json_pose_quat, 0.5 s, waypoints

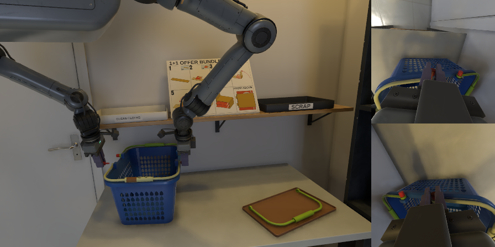R 235 -412 1015, 31 -14 -94, -85 41 -34, 13. L 379 -96 1026, 31 -15 -94, 85 -40 34, 13. Base. Camera -545 -73 1372, 89 -40 -23, -42 -91 -5
{"right": {"position": [0.235, -0.412, 1.015], "rotation": [0.094, -0.524, 0.834, -0.144], "gripper": 0.013}, "left": {"position": [0.379, -0.096, 1.026], "rotation": [0.148, 0.833, 0.525, 0.093], "gripper": 0.013}, "base": [0.000, 0.000, 0.000]}

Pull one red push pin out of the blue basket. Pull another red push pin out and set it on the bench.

{"right": {"position": [0.235, -0.413, 1.015], "gripper": 0.000}, "left": {"position": [0.349, -0.134, 1.048], "rotation": [0.148, 0.832, 0.526, 0.093], "gripper": 0.000}}
